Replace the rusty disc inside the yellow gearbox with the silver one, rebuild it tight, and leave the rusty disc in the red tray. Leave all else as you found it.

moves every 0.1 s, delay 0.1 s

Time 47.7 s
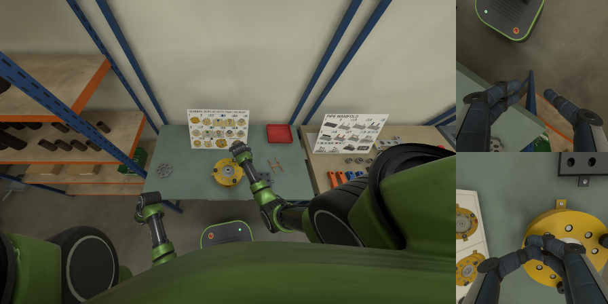C560 R519723366500600500504500400000t500504633i512503640m488502641e548656268 L407726278500600499413499450035t500527646i512475647m488475647e456653209 E489560

R566499505499514500500t500481512i500511507m500510506 L555499528501538500500
R551501504t500486511i500507506m500506505 L541499520500528499500
R530501501500506500500t500488510i500504505m500503504 L523499511500516499500
R511500499t500496505i500499502m500499502
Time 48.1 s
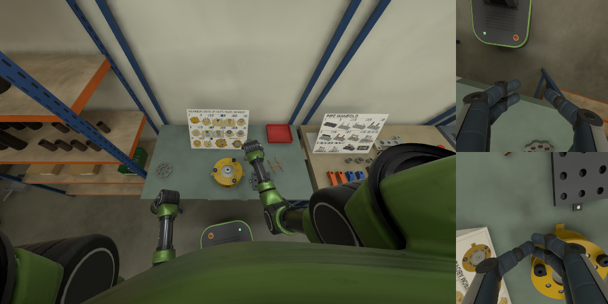C560 R534723367500600499493499400000t500492643i512508646m488507646e550656266 L420726284499600499402499480035t500527646i512475647m488475647e449652204 E489560

Rt500502501i500496500m500497500
Rt500505500i500496500m500498500
Rt500514493i500489495m500489495
R500500499500502500500t500515491i500488494m500488494
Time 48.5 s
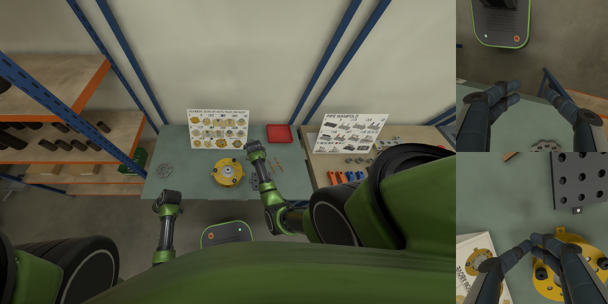C560 R536723367500600499492499400000t500495645i512504646m488504646e551656265 L421725285500600500401500483035t500527646i512475647m488475647e448652204 E489560

R499500500500508500500t500503496i500499497m500499497
R498499499500518500500t500486501i500514501m500515501
R496499498500531500500t500478503i500522502m500523502
R494499498500543500500t500479503i500521502
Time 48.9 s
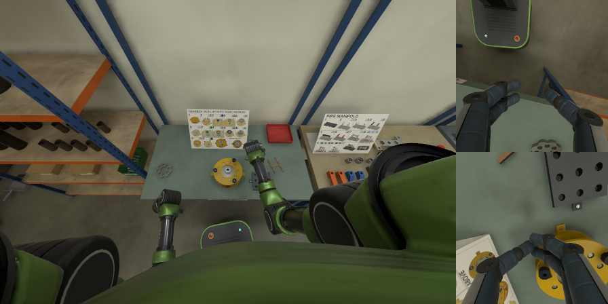C560 R536723367499600499480499402001t500491643i512508645m488508645e551656266 L421725285500600500401500483035t500527646i512475647m488475647e448652204 E489560

R492500499500552500500i500513501
R491499500500557500500
R491499500499560501500
R492499500498561502500
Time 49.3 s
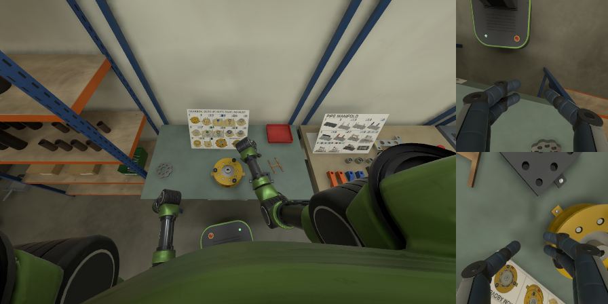C560 R533723366498600499425498434035t500474646i512525647m488525647e547654274 L421725285500600500401500483035t500527646i512475647m488475647e448652204 E489560

R492499500498562504500
R493499499498562506500
R493499499499562507500
R493499498499561508500
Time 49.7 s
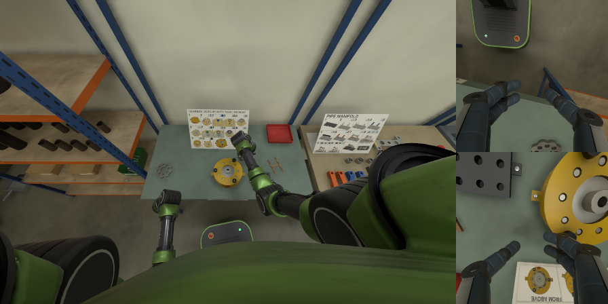C560 R530723366491600501400491497035t500473646i512525647m488525647e544651284 L421725285500600500401500483035t500527646i512475647m488475647e448652204 E489560

R492499498501561508500
R492499498502561507500
R492499498503561506500
R492500497504561506500
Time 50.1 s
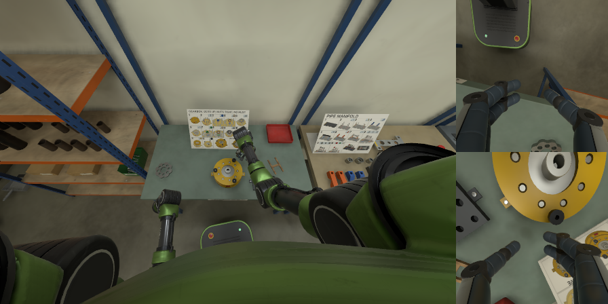C560 R527723366487599510417483553035t500473646i512525647m488525647e543650288 L421725285500600500401500483035t500527646i512475647m488475647e448652204 E489560

R492500497505561505500
R492500497504562503500
R491500498500562501500
R491499498496562501500
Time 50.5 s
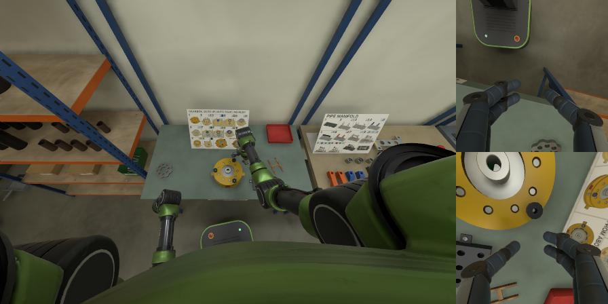C560 R524723366495597523478476595035t500473646i512525647m488525647e544650287 L421725285500600500401500483035t500527646i512475647m488475647e448652204 E489560

R491499499493561501500
R491500499492561502500
R491500499492561503500
R492499498493561505500
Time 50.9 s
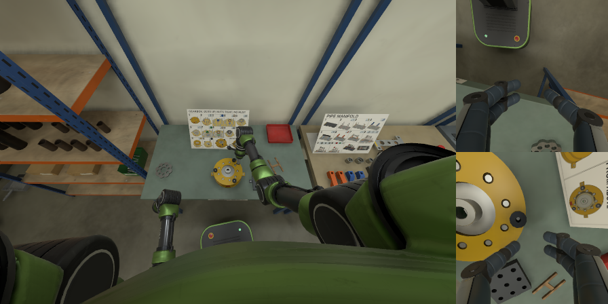C560 R521724366507599515544484588035t500473646i512525647m488525647e544649291 L421726285500600500401500483035t500527646i512475647m488475647e448652204 E489560

R492499498494562506500
R492499498495562507500
R492500499496562508500
R492500499497561508500
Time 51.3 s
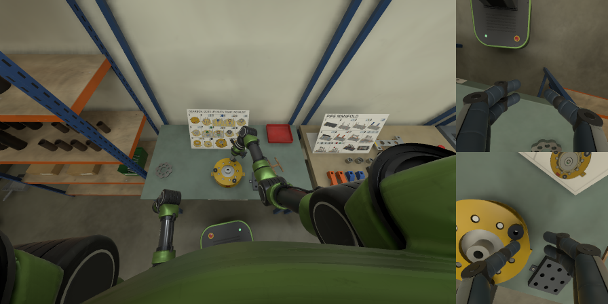C560 R519724366508600504587491548035t500473646i512525647m488525647e546650289 L421725285500600500401500483035t500527646i512475647m488475647e448652204 E489560

R492500498499561507500
R492499498500561506500
R491499498501561504500
R491499498501560502500
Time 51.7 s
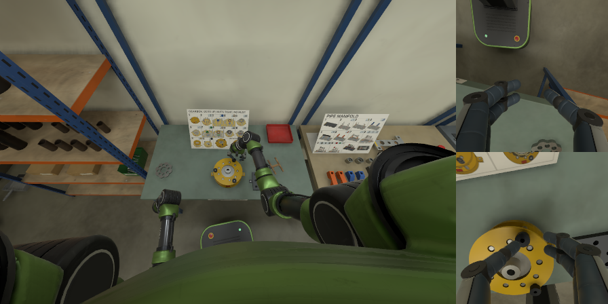C560 R516724366501600499596498474035t500473646i512525647m488525647e548653278 L421725285500600500401500483035t500527646i512475647m488475647e448652204 E489560

R491500498501558501500
R492500499502553501500
R493500499502543501500
R495499500502531500500
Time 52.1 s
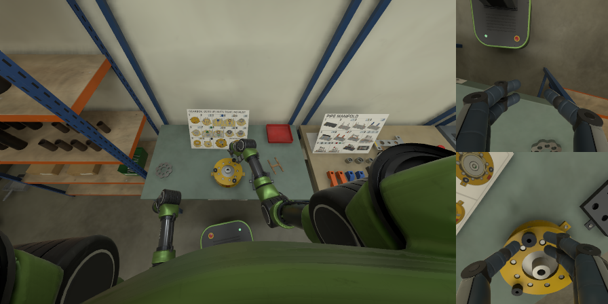C560 R513724366500600499564499423035t500473646i512525647m488525647e548655270 L421725285500600500401500483035t500527646i512475647m488475647e448652204 E489560

R496499499501518500500
hold
hold
R501499499
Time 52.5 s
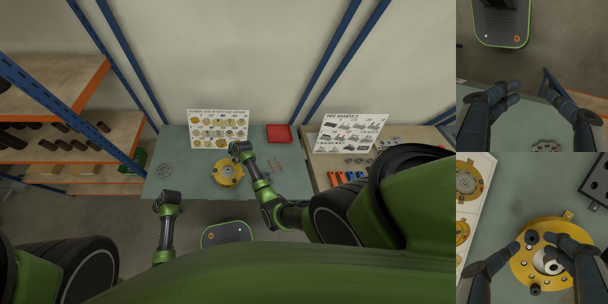C560 R512724366500600500552500414035t500473646i512525647m488525647e548655269 L421725285500600500401500483035t500527646i512475647m488475647e448652204 E489560

hold
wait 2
R500506499
R500512499
R500517499
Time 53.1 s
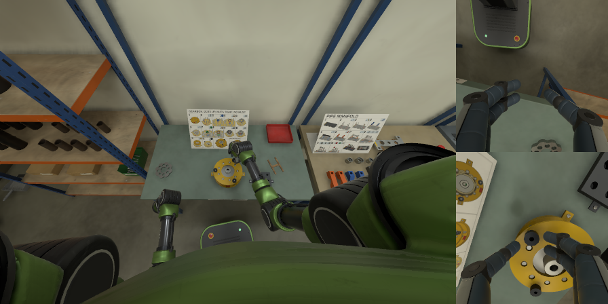C560 R512726366500600500551500414035t500473646i512525647m488525647e548655269 L421725285500600500401500483035t500527646i512475647m488475647e448652204 E489560

R501517499
R501512499
hold
hold
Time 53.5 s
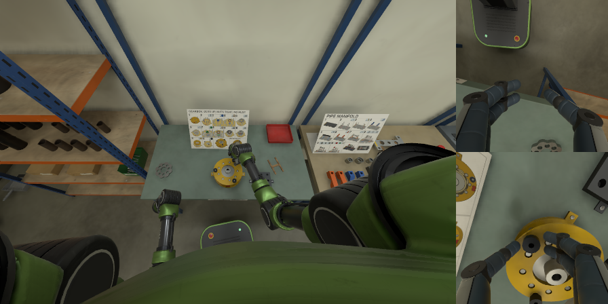C560 R513730365500600500551500414035t500473646i512525647m488525647e548655270 L421725285500600500401500483035t500527646i512475647m488475647e448652204 E489560

Rt500504500i500496500m500495500
Rt500505500i500495500m500494500
Rt500505500i500495500m500494500
Rt500505500i500495500m500494500
Rt500500499i500495500m500494500
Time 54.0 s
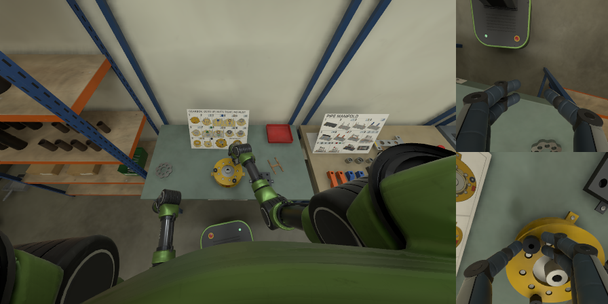C560 R513730365500600500551500414027t500477646i512521647m488520647e548655270 L421725285500600500401500483035t500527646i512475647m488475647e448652204 E489560

Rt500499500i500495500m500494500
Rt500499500i500495500m500499500
Ri500495500
Ri500494500m500500499
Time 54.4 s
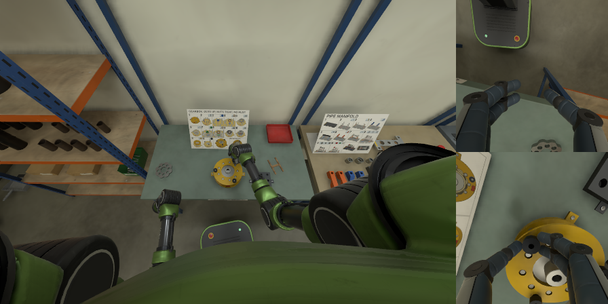C560 R513730365500600500551500414023t500476646i512516647m488516647e548655270 L421725285500600500401500483035t500527646i512475647m488475647e448652204 E489560

Rt500508498i500495498m500492498
Rt500520492i500486494m500483494
Rt500530485i500478489m500476489
Rt500525488i500481491m500479491
Rt500524489
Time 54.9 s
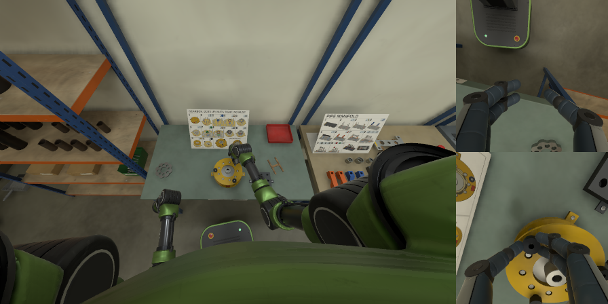C560 R513730365500600500551500414017t500480644i512514647m488514647e548655270 L421725285500600500401500483035t500527646i512475647m488475647e448652204 E489560

Rt500523490i500481491
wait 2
R500499499500482500500
R501499499500464500500
R501499499500448500500t500524489i500480490m500479490
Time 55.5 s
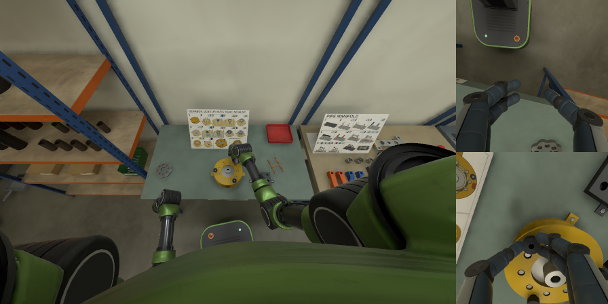C560 R513730365501600499564499423017t500479644i512513646m488514647e548655272 L421725285500600500401500483035t500527646i512475647m488475647e448652204 E489560

R501499499500436501500t500528487i500478489m500477489
R500499500500428501500t500531484i500476487m500475487
R500499500500422502500t500533482i500474486m500473486
R500499500500420502500
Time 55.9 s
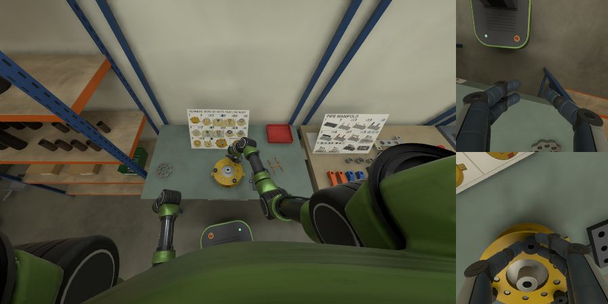C560 R513731365502600500597498476017t500480644i512513646m488514646e548653278 L421726285500600500401500483035t500527646i512475647m488475647e448652204 E489560

R500498500499419502500
R500498499499419501500t500532483
R500498499498419501500
R500498499498419500500
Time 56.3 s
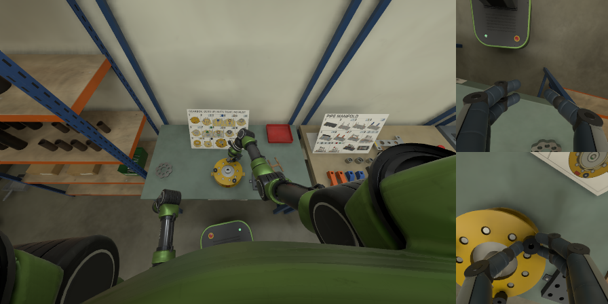C560 R513731366501600502572498569017t500480644i512513646m488513646e543645298 L421726285500600500401500483035t500527646i512475647m488475647e448652204 E489560

R500498499498419500500
R500498498498419500500
R500498498499420499500
R500498498499420499500
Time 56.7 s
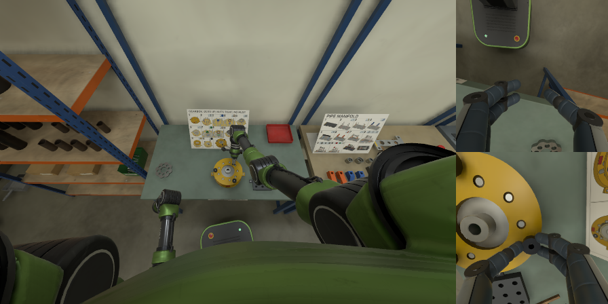C560 R513730366499600501502499600017t500480644i512513646m488513646e538639307 L421725285500600500401500483035t500527646i512475647m488475647e448652204 E489560

R500498498499419498500
R500498498500419498500
R500499498500419498500
R501499498500419498500
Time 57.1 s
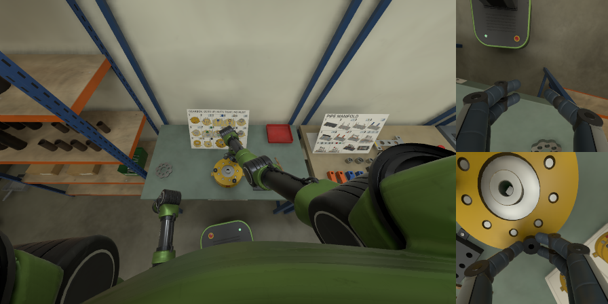C560 R512730366498600500417498556017t500480644i512513646m488514646e531640303 L421725284500600500401500483035t500527646i512475647m488475647e448651203 E489560

R501498498501419498500
R501498498501419499500
R501499498501419499500
R502499498502418499500
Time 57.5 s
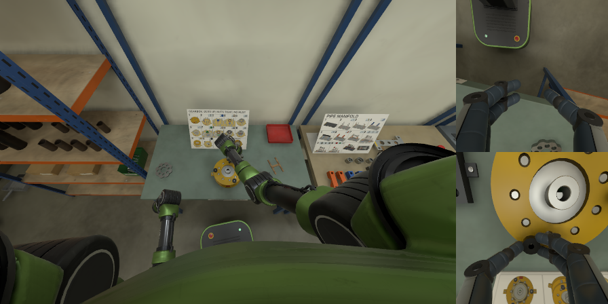C560 R512730365498600498405498470017t500480644i512513646m488514646e535648288 L421725285500600500401500483035t500527646i512475647m488475647e448652204 E489560

R501499498502418499500
R502498498503420500500
R501498499503426500500
R501498499503432500500
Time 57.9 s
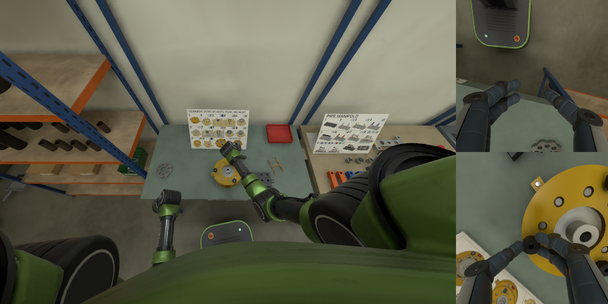C560 R512730365500600498463498407017t500480644i512513646m488513646e543654274 L421725285500600500401500483035t500527646i512475647m488475647e448652204 E489560

R501498500503448500500
R501498500503468500500
hold
Rt500529486i500475487m500475487
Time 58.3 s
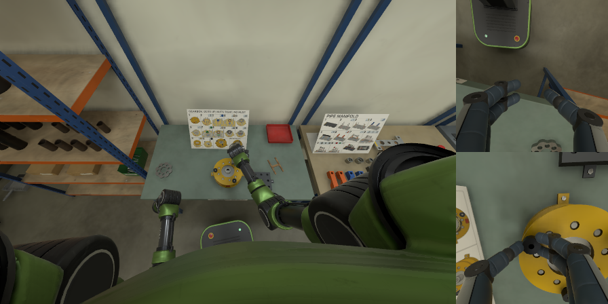C560 R512730365501600500506500400017t500480644i512513646m488514646e546655271 L421725285500600500401500483035t500527646i512475647m488475647e448652204 E489560

Rt500523490i500480490m500479490
Rt500522491i500481491m500480491
R501498500 L502500500500501500500
R501492499 L508499503500505500500
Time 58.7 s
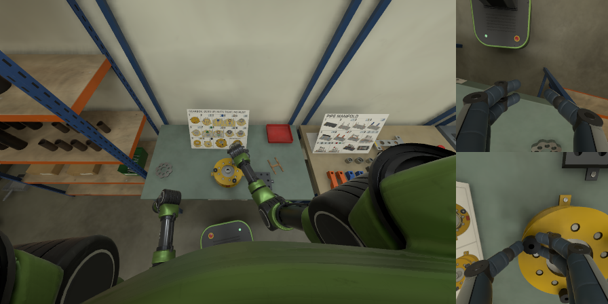C560 R512730365500600500509500400017t500480644i512514646m488514646e546655270 L421726285500600500401500483035t500527646i512475647m488475647e448652204 E489560

R503484499t500524490i500479490m500478490 L517499507500511500500
R511478500500502500500t500523490i500480490m500479490 L530499514500520500500
R523477501499505500500t500522491i500480491m500480491 L542499519500528500500
R542483502499509500500 L551499524500535500500
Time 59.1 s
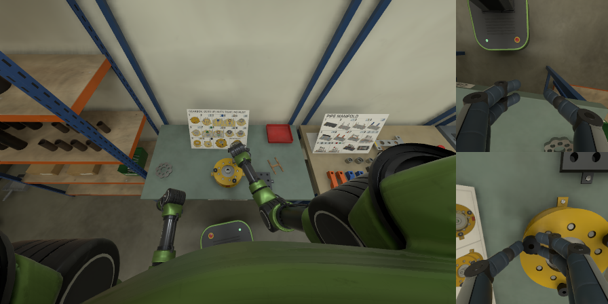C560 R514725366500600500508500400017t500480644i512514646m488514646e547655269 L427725288500600499400500497035t500527646i512475647m488475647e445652204 E489560

R558491503499512500500 L556498527501538500500
R569499504499514500500 L558498529501540499500
R574503504499515500500 L560498529500540499500
R576505504499516500500 L560499528500540499500
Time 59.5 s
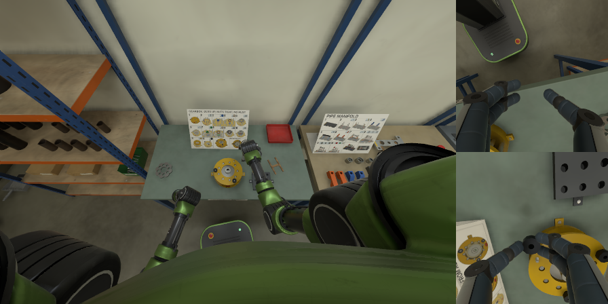C560 R535723367500600499492499400017t500479644i512513646m488514646e551656266 L447725298499600500410499543035t500527646i512475647m488475647e436653210 E489560

R577505504499516500500t500526489i500478489m500477489 L560499529500540499500
R577505504499516499500t500529486i500475487m500474487 L559498528500541499500
R576505504499516499500t500532483i500473485m500472485 L559498528500541499500
R576505504500516499500t500531484 L560498529501541499500
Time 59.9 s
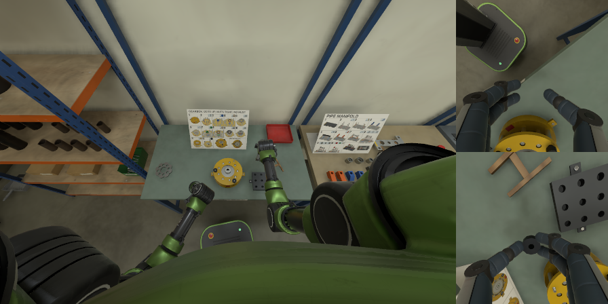C560 R557725368499600498477498403017t500480644i512513646m488514646e553656266 L464725306499600499434500575035t500527646i512475647m488475647e435655217 E489560

R576505504500516499500 L560498529501540499500
R577504504500516499500 L559498529500540498500
R576505504499516499500 L559498529500540499500
R576508504499516500500 L559498529500541499500
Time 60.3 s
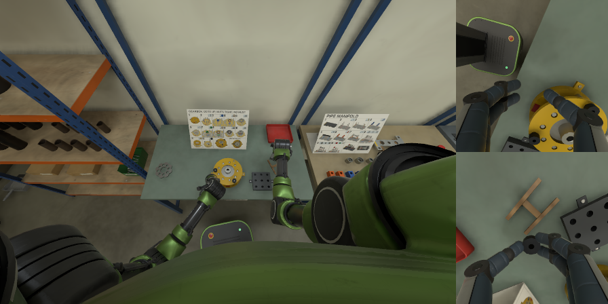C560 R584727370498600497458497409017t500480644i512513646m488514646e557655273 L485725316499600499478500598035t500527646i512475647m488475647e441656229 E489560

R574513504499515500500 L558498529501540499500
R571522503499514500500 L556498528500539498500
R563532503499513499500 L552498526500536498500
R548541502500510499500 L542498522501529499500
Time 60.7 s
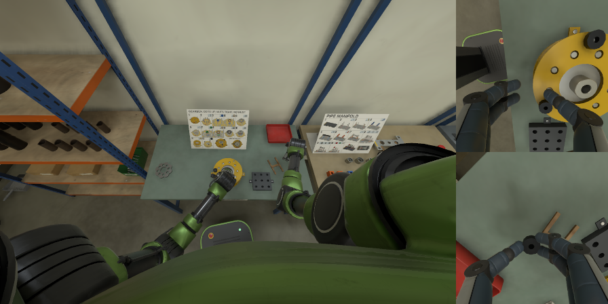C560 R607733371497600496444495418017t500480644i512513646m488514646e566651283 L503724325499600499522501598035t500527646i512475647m488475647e448656240 E489560

R531544501500507499500 L530498516501522499500
R516538500 L517498509
R505527499t500523491i500480491m500480491
R500514498t500507498i500494498m500494498 L501499500500502499500
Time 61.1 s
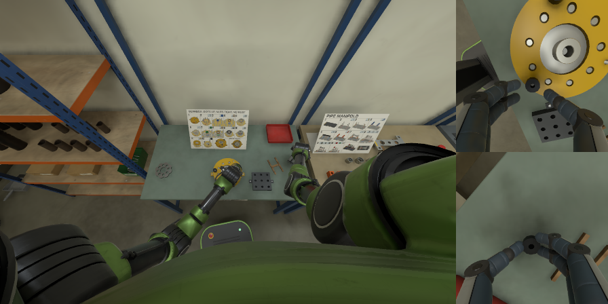C561 R615747371497600496439495421017t500480644i512513646m488514646e572645293 L511724329499600500540500592035t500527646i512475647m488475647e452656244 E489560

Rt500499500i500501500m500501500
Rt500498500i500502500m500502500
Rt500497500i500503500m500503500
Rt500496500i500505500m500505500
